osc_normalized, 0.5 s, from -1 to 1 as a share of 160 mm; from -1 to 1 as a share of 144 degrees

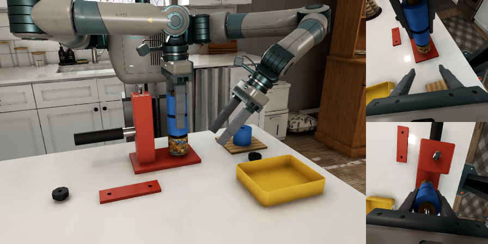R 560 32 116, 0 0 -100, -100 -9 0, 56. L 566 150 62, -5 -61 -79, -100 8 0, 80. Base. Camera 1287 -101 388, -92 19 -35, 21 98 -2

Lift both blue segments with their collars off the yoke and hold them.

[-0.004, -0.004, 0.197, -0.001, 0.001, 0.000, 0.29, 0.000, 0.000, 0.000, 0.000, 0.000, 0.000, -0.26, 0.000, 0.000, 0.000]
